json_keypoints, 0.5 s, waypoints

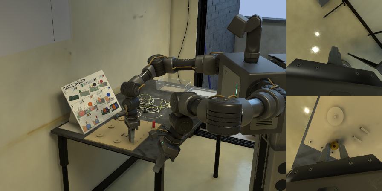R 551 -316 25, 0 1 -100, 19 -98 -1, 27. L 507 291 202, 42 0 -91, 0 -100 0, 0. Base. Camera 699 1454 925, -11 -93 -34, -99 12 0
{"right": {"points": [550.5, -316.3, 145.1, 546.6, -292.5, 25.3, 555.3, -338.6, 25.0]}, "left": {"points": [457.0, 290.1, 311.0, 507.4, 280.6, 202.0, 507.3, 300.6, 202.1]}, "base": [0.0, 0.0, 0.000]}

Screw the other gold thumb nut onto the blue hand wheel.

{"right": {"points": [540.6, -331.5, 174.8, 541.3, -320.1, 54.9, 545.0, -339.9, 54.8]}, "left": {"points": [456.9, 289.9, 311.2, 507.2, 280.4, 202.2, 507.2, 300.4, 202.3]}}
